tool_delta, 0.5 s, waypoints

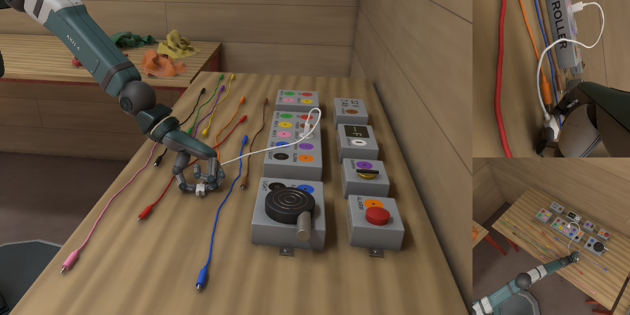R -72 481 760, 9 84 -54, 100 -6 7, 6, tips 18 32 106, 18 62 107, 7 44 64. Base. Camera 481, 0 46 89, 100 0 0

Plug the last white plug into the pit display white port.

R484502476501500499494t500503499i501496499m500501499 B500500500
